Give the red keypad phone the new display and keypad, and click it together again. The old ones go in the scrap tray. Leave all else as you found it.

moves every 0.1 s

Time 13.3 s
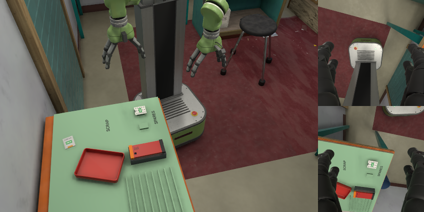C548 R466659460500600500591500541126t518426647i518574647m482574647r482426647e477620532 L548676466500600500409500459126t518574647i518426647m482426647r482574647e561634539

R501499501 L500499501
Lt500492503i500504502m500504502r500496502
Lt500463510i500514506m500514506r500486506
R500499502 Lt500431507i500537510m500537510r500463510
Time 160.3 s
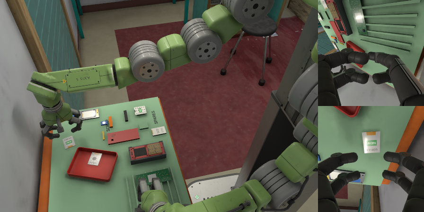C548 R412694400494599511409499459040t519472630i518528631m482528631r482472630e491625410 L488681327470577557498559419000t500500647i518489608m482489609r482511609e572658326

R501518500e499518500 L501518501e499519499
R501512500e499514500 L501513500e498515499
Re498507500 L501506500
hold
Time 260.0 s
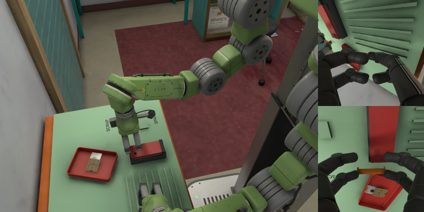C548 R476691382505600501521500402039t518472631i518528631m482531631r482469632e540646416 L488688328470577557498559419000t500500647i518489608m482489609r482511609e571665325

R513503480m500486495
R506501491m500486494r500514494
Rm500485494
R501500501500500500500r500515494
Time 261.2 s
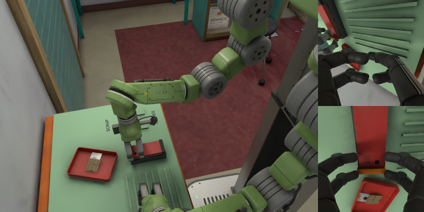C548 R477696379507600493520492402039t518472631i518528631m482531631r482469631e541651416 L488688328470577557498559419000t500500647i518489608m482489609r482511609e571665325

Rr500519491
R502500498m500480491
R502500498
R502500499502500500500m500479490r500520490
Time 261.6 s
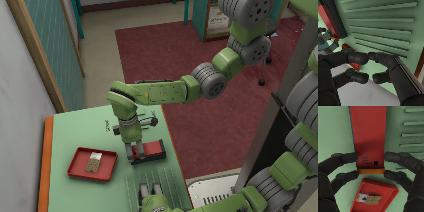C548 R478696379507600494520493402039t518472631i518528631m482530631r482469631e541651416 L488688328470577557498559419000t500500647i518489608m482489609r482511609e571665325

R502501499504500501500r500521490
R502501499505500501500m500479490
R501501500504499501500r500522490
R501501500503499500500m500478489r500522489
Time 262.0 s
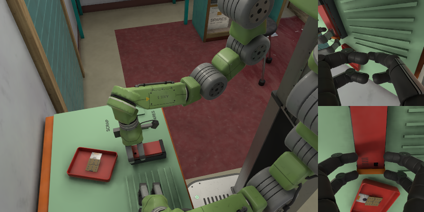C548 R478697379506600501521499402039t518472631i518528631m482530631r482469631e541650415 L488688328470577557498559419000t500500647i518489608m482489609r482511609e571665325

R501502501501500500500r500523489
Rm500477489
Rr500524488
Rm500477488
Rm500476488
Rr500525488
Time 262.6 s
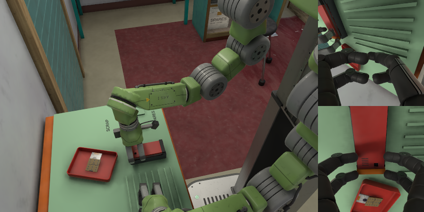C548 R478697379505600501521500402039t518472631i518528631m482531631r482469631e541650415 L488688328470577557498559419000t500500647i518489608m482489609r482511609e571665325

R500501501501500496500r500525487
R500503501502500492500m500475488r500526487
R500505500502500493500m500475487
R500508501m500474487r500527487
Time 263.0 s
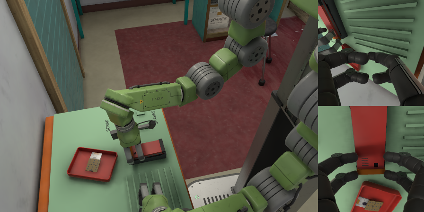C548 R478697378513599503521500402039t518472631i518528631m482530630r482468630e537648413 L488688328470577557498559419000t500500647i518489608m482489609r482511609e571665325

R501510501r500527486
R501511501r500528487
R500511501500500498500m500473488r500529487
R500510502
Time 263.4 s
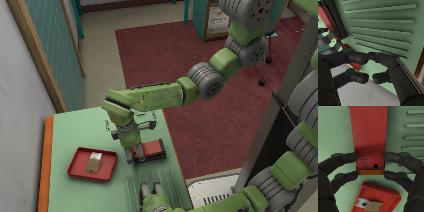C548 R478698378512599502521500402040t518472631i518528631m482531629r482468629e537649413 L489688328470577557498559419000t500500647i518489608m482489609r482511609e571665325

R500507502m500473489r500531488
R500503501m500472489r500531487
R501500501500500501500r500531487
R501498501499500504500m500471488r500531487
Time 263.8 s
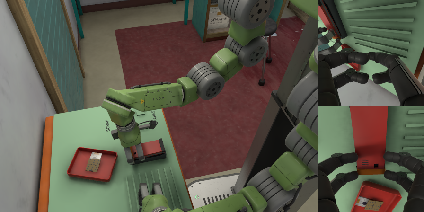C548 R478697379510599502521500402040t518472631i518528631m482531631r482469631e538649413 L488688328470577557498559419000t500500647i518489608m482489609r482511609e571665325

R501497501499500503500
R501497501m500470487
Rm500470486
R500498500m500470485
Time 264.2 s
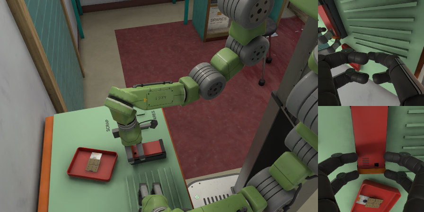C548 R478697379508600501521500402040t518472631i518528631m482531633r482470632e539649414 L488688328470577557498559419000t500500647i518489608m482489609r482511609e571665325

Rm500469484r500529484
Rm500469483r500530484
hold
R501500500m500469482r500530483
R501502500
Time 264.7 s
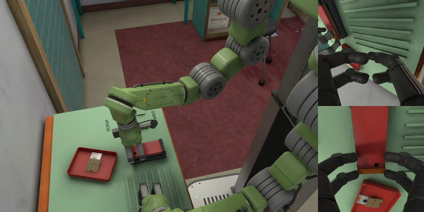C548 R478697379508600501521500402039t518472631i518528631m482531632r482470632e539649414 L488688328470577557498559419000t500500647i518489608m482489609r482511609e571665325

R501503500t500496500i500504500m500473483r500527484
Rr500526485
Rm500474484
Rm500474485r500526485
Rt500499501i500502501m500475487r500525487
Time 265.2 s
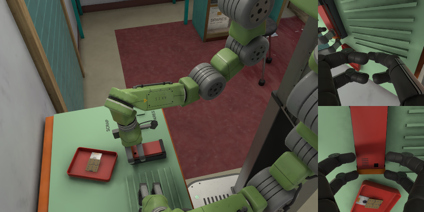C548 R478697379508600502521500402047t518468631i518532631m482531631r482469631e539650414 L488688328470577557498559419000t500500647i518489608m482489609r482511609e571665325

R500499501t500499501
Rt500498502i500503503m500476491r500524491
R500497501m500477492
R501496500t500497504i500503504m500478495r500523495
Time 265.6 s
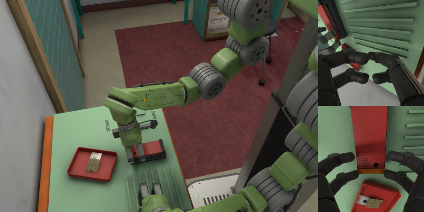C548 R478697379509600501521500402052t518467633i518534633m482531632r482469632e539649414 L488688328470577557498559419000t500500647i518489608m482489609r482511609e571665325

R501496500m500478495r500522495
R501497500t500497505i500502504m500480498r500520498
R501497501t500498503m500481498r500519498
R501497501m500483497r500517497
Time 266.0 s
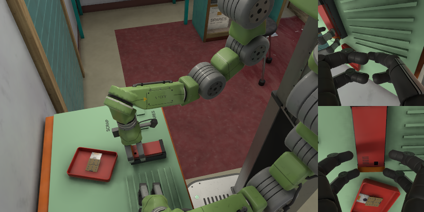C548 R478696379508600501521500402058t518463638i518537638m482530638r482471638e539649414 L488688328470577557498559419000t500500647i518489608m482489609r482511609e571665325

Rm500484496r500516496
Rm500486496r500514496
Rm500487496r500512496
Rm500489497r500511497
R500499500m500490497r500509497
R500498500m500492497r500508497
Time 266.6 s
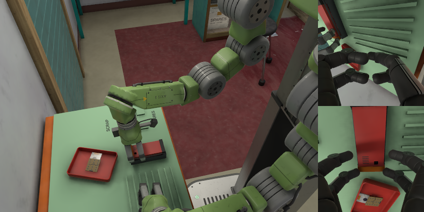C548 R478695379509600501521500402059t518463638i518537638m482530638r482471638e539649414 L488688328470577557498559419000t500500647i518489608m482489609r482511609e571665325

R501498500m500493497r500506497
Rm500495497r500505497
Rm500497498r500503498
Rm500498498r500502498
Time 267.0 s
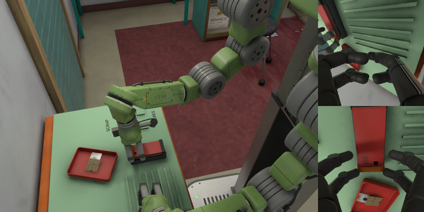C548 R478695379509600501521500402059t518463638i518537638m482530637r482470637e539648414 L488688328470577557498559419000t500500647i518489608m482489609r482511609e571665325

Rm500500499r500501499
Rm500501499r500499499
Rm500502500r500498500
R501498501t500499502i500502503m500507504r500493504
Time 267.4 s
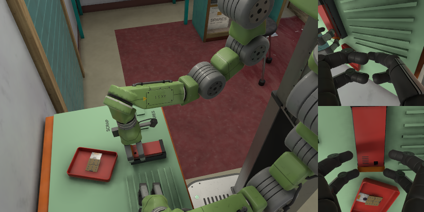C548 R478695379509600501521500402059t518463638i518537638m482530636r482469636e539648414 L488688328470577557498559419000t500500647i518489608m482489609r482511609e571665325

Rm500508504r500492504
Rm500507503r500493503
hold
hold
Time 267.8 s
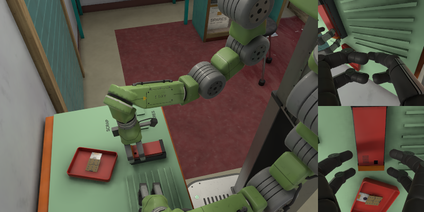C548 R478695379509600501521500402062t518462640i518539641m482538640r482461640e539648414 L488688328470577557498559419000t500500647i518489608m482489609r482511609e571665325

Rt500499500
hold
hold
R501494500
R501487501
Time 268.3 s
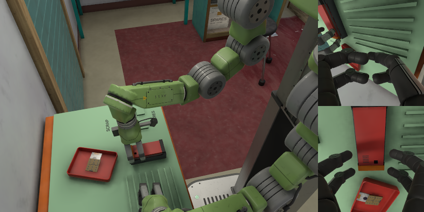C548 R478694379508600501521500402063t518461640i518539641m482539640r482461640e539648414 L488688328470577557498559419000t500500647i518489608m482489609r482511609e571665325

R504475504
R508466509500500501500
R519469522499500504500
R529478533499500505500
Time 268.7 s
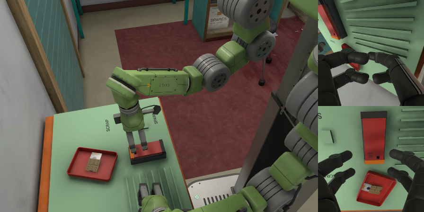C548 R482682383505600501521499402063t518461640i518539641m482539640r482461640e544641417 L488688327470577557498559419000t500500647i518489608m482489609r482511609e571665325

R529484533500500504500
R522489526500500503500
R512495514
hold
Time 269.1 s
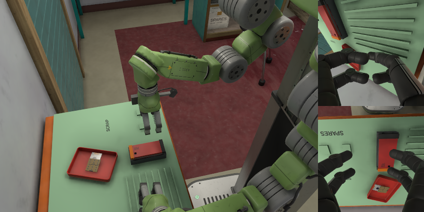C548 R491677394500600499521499402063t518461640i518539641m482539640r482461640e557640424 L489688328470577557498559419000t500500647i518489608m482489609r482511609e571665325

hold
hold
R502500501
hold
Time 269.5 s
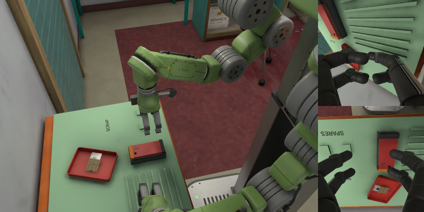C548 R491677394501600500521500402063t518461640i518539641m482539640r482461640e557640424 L488688327470577557498559419000t500500647i518489608m482489609r482511609e571665325

hold
hold
hold
hold
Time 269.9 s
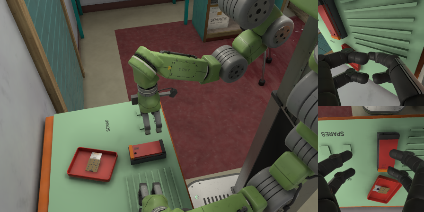C548 R491677394501600500521500402063t518461640i518539641m482539640r482461640e557640424 L488688328470577557498559419000t500500647i518489608m482489609r482511609e571665325

hold
hold
hold
hold
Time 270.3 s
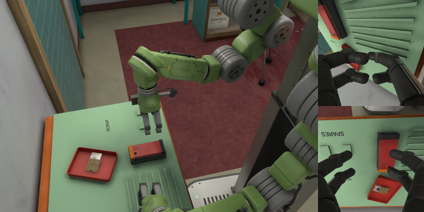C548 R491677394501600500521500402063t518461640i518539641m482539640r482461640e557640424 L488688328470577557498559419000t500500647i518489608m482489609r482511609e571665325

hold
hold
hold
hold
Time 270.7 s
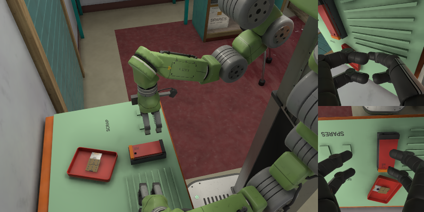C548 R491677394501600500521500402063t518461640i518539641m482539640r482461640e557640424 L488688328470577557498559419000t500500647i518489608m482489609r482511609e571665325

done
